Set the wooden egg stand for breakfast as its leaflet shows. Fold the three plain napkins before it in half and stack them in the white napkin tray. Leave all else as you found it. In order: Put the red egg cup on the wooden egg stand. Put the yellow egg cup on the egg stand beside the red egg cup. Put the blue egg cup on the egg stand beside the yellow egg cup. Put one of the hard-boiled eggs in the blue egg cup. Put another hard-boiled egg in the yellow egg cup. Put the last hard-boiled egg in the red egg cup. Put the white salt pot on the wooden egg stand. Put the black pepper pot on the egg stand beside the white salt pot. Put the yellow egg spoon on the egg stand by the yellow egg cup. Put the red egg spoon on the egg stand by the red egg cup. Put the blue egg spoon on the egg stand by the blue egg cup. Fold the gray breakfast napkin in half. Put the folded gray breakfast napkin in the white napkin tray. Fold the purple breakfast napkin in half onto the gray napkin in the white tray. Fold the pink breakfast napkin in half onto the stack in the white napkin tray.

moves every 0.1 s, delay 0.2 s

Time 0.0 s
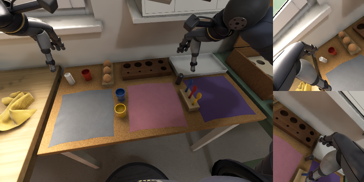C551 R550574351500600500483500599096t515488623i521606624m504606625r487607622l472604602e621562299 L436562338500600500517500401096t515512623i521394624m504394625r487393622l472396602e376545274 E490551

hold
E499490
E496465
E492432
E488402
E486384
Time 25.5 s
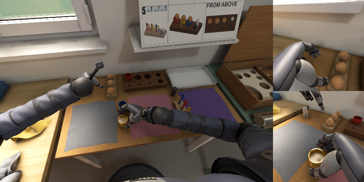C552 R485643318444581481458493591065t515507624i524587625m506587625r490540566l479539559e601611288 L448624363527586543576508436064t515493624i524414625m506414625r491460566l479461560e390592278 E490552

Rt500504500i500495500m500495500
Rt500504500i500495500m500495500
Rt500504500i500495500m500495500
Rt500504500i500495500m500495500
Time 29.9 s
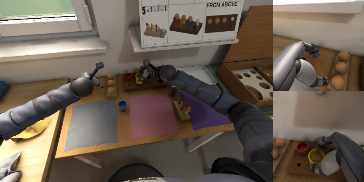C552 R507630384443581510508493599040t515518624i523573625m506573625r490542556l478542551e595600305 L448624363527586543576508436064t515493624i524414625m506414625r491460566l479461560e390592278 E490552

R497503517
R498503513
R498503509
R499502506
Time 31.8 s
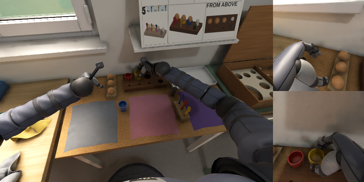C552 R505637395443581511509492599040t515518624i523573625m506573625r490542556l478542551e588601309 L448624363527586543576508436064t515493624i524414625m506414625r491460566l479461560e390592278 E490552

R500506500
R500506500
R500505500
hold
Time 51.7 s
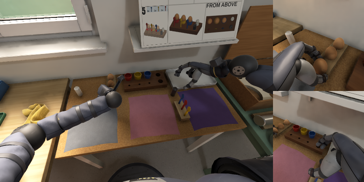C552 R555607351453588494475493597066t515506624i524587625m506587625r490540566l479539560e635565268 L462645366516583554590511458041t516486624i524430625m506429625r490460560l479460554e411606285 E490552

Lr500499497l500499498
Lt498490499l500499498
hold
Lr500499499l500499499
Ll500499499
Lr500499499
Lr499499499
Lr499499499
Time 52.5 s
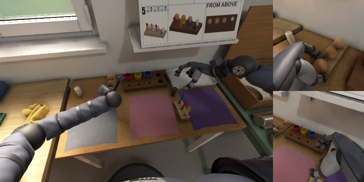C552 R555607351453588494475493597066t515506624i524587625m506587625r490540566l479539560e635565268 L462645366516583554590510458041t516486624i524430625m506429625r490457556l478458551e411606285 E490552

Lr500499499
hold
Lm500505498r500499500
hold
Lt497490499
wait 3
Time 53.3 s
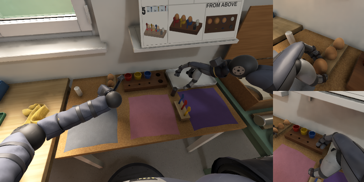C552 R555607351453588494475493597066t515506624i524587625m506587625r490540566l479539560e635565268 L462645366516583554590510458041t516486625i524430625m506429625r490457556l478458551e411606285 E490552

hold
hold
L500501499500500500500
hold
hold
Lm500505499
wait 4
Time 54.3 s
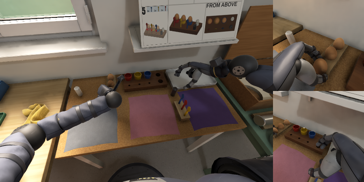C552 R555607351453588494475493597066t515506624i524587625m506587625r490540566l479539560e635565268 L462645366516582554590510458041t516486625i524430625m507429625r490457556l478458551e411606284 E490552

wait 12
Lt497490499
hold
hold
hold
hold
hold
hold
hold
Li500503500
Lt496491499
hold
Li499504499
hold
hold
hold
hold
hold
hold
hold
hold
hold
hold
hold
Lt497490499
hold
hold
hold
hold
hold
hold
hold
hold
hold
hold
hold
L499500500
hold
L500498500
L500495499
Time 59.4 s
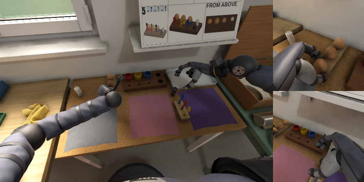C552 R555607351453588494475493597066t515506624i524587625m506587625r490540566l479539560e635565268 L462645366516582554590510458041t515486625i524431625m507429625r490457556l478458551e411606284 E490552

L500492500t501489498i499505499m499506498
L501489501t503491499i499505499m500506499
L503488500
L505487500500501500500m500506499
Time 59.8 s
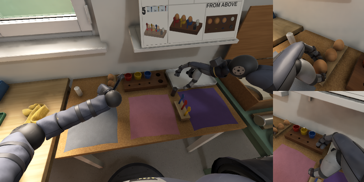C552 R555607351453588494475493597066t515506624i524587625m506587625r490540566l479539560e635565268 L463642366516583554590510458035t514482624i524432625m506431625r490457556l478458551e411605285 E490552

L510487501500502500500
L515487502500503500500
L520487502500505500500e508494510
L524488503500506500500e510494511
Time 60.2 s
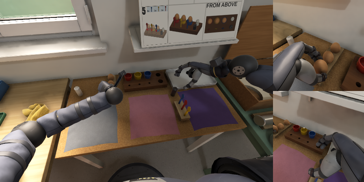C552 R555607351453588494475493597066t515506624i524587625m506587625r490540566l479539560e635565268 L467637366517583554589510455035t515482624i523433625m506432625r490457556l478458551e413604287 E490552

L528491505500507500500e514496511
L530493507500508500500e516496511
L533494509500509500500t500491499e518496510
L534495510500510500500e519495510
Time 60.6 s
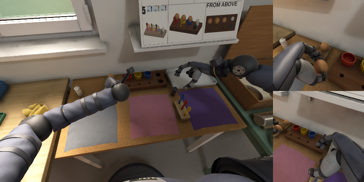C552 R555606351453588494475493597066t515506624i524587625m506587625r490540566l479539560e635565268 L479632368523583551583511446035t515482624i523433625m506432625r490457556l478458551e418601292 E490552

L534496511500510500500e518495510
L533497511500510499500e518495509
L533497512501510499500e519495509
L533497513501510500500e520493509
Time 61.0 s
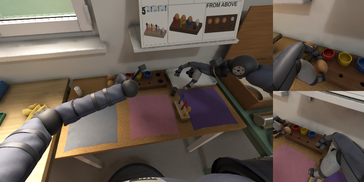C552 R555606351453588494475493597066t515506624i524587625m506587625r490540566l479539560e635565268 L494631373531583547574510434035t514482625i523433625m506432625r490457556l478458551e427599296 E490552

L532498513500509500500e521493508
L529497514500508500500t499490499i500503500e520493507
L523498517500506500500e519492507
L518499519500504499500e517487509
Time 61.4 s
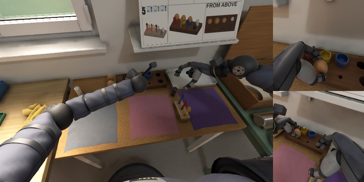C552 R555607351453588494475493597066t515506624i524587625m506587625r490540566l479539560e635565268 L509630379537583543564511424035t514482625i524433625m506432625r490457556l478458551e437596300 E490552

L514499521e516481511
L511498522500501500500e517479511
L509498521e518481509
L507499520e518487505
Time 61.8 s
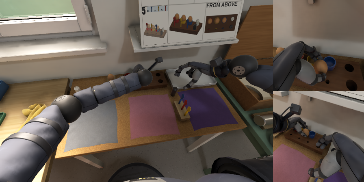C552 R555606351453588494475493597066t515506624i524587625m506587625r490540566l479539560e635565268 L516630388539583541561510422034t513482625i524433626m506432626r490457556l478458551e445589305 E490552

L505499517e516492502
L504499513
L502499509
L501500505t501491498
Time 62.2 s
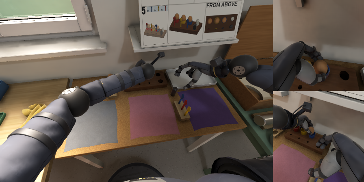C552 R555606351453588494475493597066t515506624i524587625m506587625r490540566l479539560e635565268 L519630396539583541561510422034t513482625i524433626m506432626r490457556l478458551e452585306 E490552

L500500502
L501500501
hold
hold
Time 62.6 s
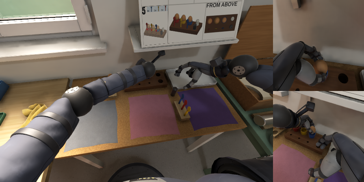C552 R555606351453588494475493597066t515506624i524587625m506587625r490540566l479539560e635565268 L519630398539583541561510422034t513482624i524433626m506432626r490457556l478458551e454584306 E490552

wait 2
L499500500
L499501500
L499502501
L499504501
L500505500
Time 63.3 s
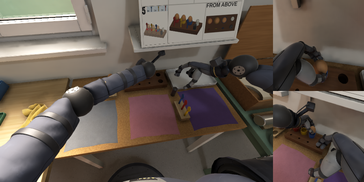C552 R555606351453588494475493597066t515506624i524587625m506587625r490540566l479539560e635565268 L519630398539583541561510422034t513482624i524433626m506432626r490457556l478458551e455584306 E490552

L500506500t502491499i499504499
L500506500
L500506500
L499506500
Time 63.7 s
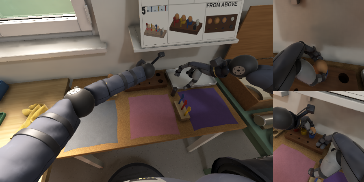C552 R555606351453588494475493597066t515506624i524587625m506587625r490540566l479539560e635565268 L519633398539583541561510422034t514482624i524433626m506432626r490457556l478458551e456585306 E490552

L499505500
L499504500
L500503500
hold
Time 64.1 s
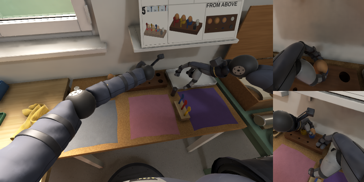C552 R555606351453588494475493597066t515506624i524587625m506587625r490540566l479539560e635565268 L519635398539583541561510422034t514482624i523433625m506432625r490457556l478458551e456586305 E490552

hold
L500501500t499493499i500503499m500504498
L500499500t500498500i500501500m500501500
Lt500501500i500499500m500499500
Lt500502500i500498500m500498500
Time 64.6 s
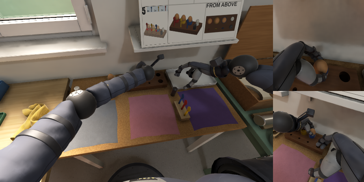C552 R555606351453588494475493597066t515506624i524587625m506587625r490540566l479539560e635565268 L519635398539583541561510422035t515482624i524433625m506432625r490457556l478458551e456586305 E490552

Lt500503500i500496500m500497500
Lt500504500i500495500m500496500
Lt501510500i500485500m500486500r500502503l500502504
Lt501508500i500485500m500486500l500501503
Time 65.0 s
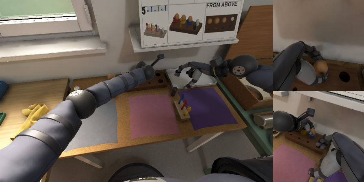C552 R555606351453588494475493597066t515506624i524587625m506587625r490540566l479539560e635565268 L519635398539583541561510422042t514486624i524429626m506428625r490457556l478458551e456586305 E490552

Lt500504500r500502507l501502506
Li500496500r500500504l500500503
Lt500499500r500500503l500500503
Lr500500502l500500502
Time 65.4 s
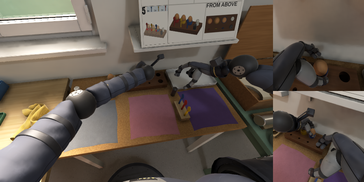C552 R555606351453588494475493597066t515506624i524587625m506587625r490540566l479539560e635565268 L519635398539583541561510422063t515493624i524414626m506415625r490459562l478460556e456586305 E490552

Lr500500502
Lr500500502
Lr500500502l501500501
L499499499
Lr500501501l501501501
L498497499
L496496497
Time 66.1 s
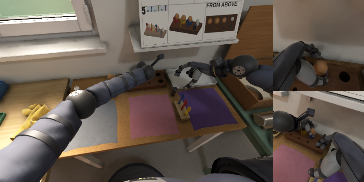C552 R555606351453588494475493597066t515506624i524587625m506587625r490540566l479539560e635565268 L519635398539583541561510422063t515492624i524414626m506415625r490459566l479460559e456586305 E490552

L493495495
L491494493
L486494491e478500502
L483495488500499500500e474500501
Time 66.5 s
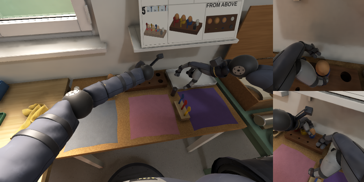C552 R555606351453588494475493597066t515506624i524587625m506587625r490540566l479539560e635565268 L517633396539583541561510422063t515492624i524414626m506414625r490460566l479461560e450587306 E490552

L479496487500497500500e473502498
L475497487500496500500e473504497
L471499487500494500500e474504496
L468500488500491500500e476504495
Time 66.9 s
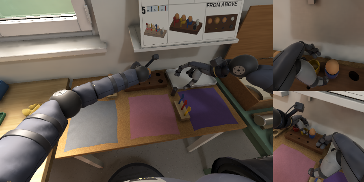C552 R555606351453588494475493596066t515506624i524587625m506587625r490540566l479539560e635565268 L508631391537582543564511424063t515492624i524414626m506414625r490460566l479461560e439588305 E490552

L466500489500490500500e477504494
L465500489500489500500e478505493
L465500489500488500500e480504493
L465501489499488500500e481503493
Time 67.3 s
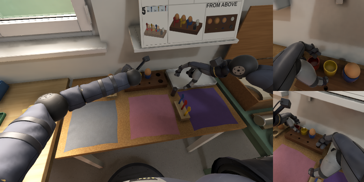C552 R555607351453588494475493596066t515506624i524587625m506587625r490540566l479539560e635565268 L494631386531582547573511433063t515492624i524414626m506414625r490460566l479461560e428590303 E490552

L464501490499488500500e481503493
L464501491500489500500e481503492
L467502492500490500500e483503492
L471505495500492500500e486502493
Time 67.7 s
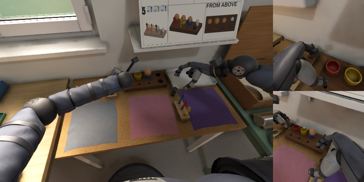C552 R555607351453588494475493597066t515506624i524587625m506587625r490540566l479539560e635565268 L477631382522582552584510447063t515492624i524414626m506414625r490460566l479461560e419591299 E490552

L475507498500495500500
L480509500500497500500
L484510501500498500500
L488511502
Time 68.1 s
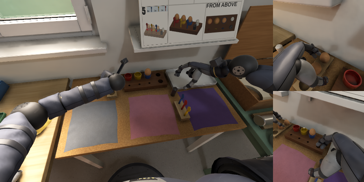C552 R555607351453588494475493597066t515506624i524587625m506587625r490540566l479539560e635565268 L465633380517582554589510456063t515492624i524414626m506414625r490460566l479461560e413592296 E490552

L493512502
L497513501
L499513500
L500512500
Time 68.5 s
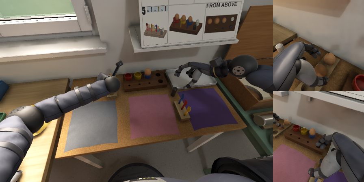C552 R555607351453588494475493597066t515506624i524587625m506587625r490540566l479539560e635565268 L460638381516582554590510458063t515492624i524414626m506414625r490460566l479461560e413595294 E490552

L500511500
L499510500e502501501
L500507499
L500504500
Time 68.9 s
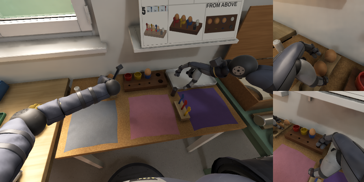C552 R555607351453588494475493597066t515506624i524587625m506587625r490540566l479539560e635565268 L460644381516582554590510458063t515492624i524414626m506414625r490460566l479461560e413596294 E490552

hold
L499501500
hold
hold
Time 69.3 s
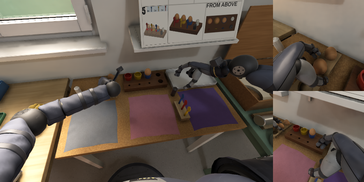C552 R555606351453588494475493597066t515506624i524587625m506587625r490540566l479539560e635565268 L460645381516582555590510457063t515492624i524414626m506414625r490460566l479461560e414596294 E490552

hold
Lt500495500i500504500m500505500
hold
Lt500495500i500504500m500505500
Lt500501500i500505500m500505500
Lt500501500i500505500m500505500
